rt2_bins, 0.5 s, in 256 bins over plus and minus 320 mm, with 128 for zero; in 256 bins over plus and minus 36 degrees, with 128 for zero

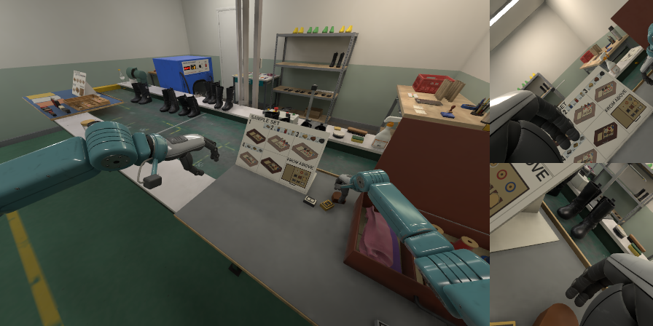R 629 -421 39, 5 -1 -100, 97 -25 6, 60, tips 15 9 125, 21 84 126, 4 85 125. L 500 109 304, 31 -28 -91, -66 62 -42, 41, tips 15 -19 124, 21 -75 125, 4 -75 125. Base. Head 0 37. Camera 129 0 591, 80 0 -60, 0 -100 0

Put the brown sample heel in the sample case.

0 128 128 124 128 128 128 95 128 128 128 128 128 128 128 128 128 128 128 128 128 128 128 145 128 128 128 128 128 128 128 128 128 128 128 128 128 128
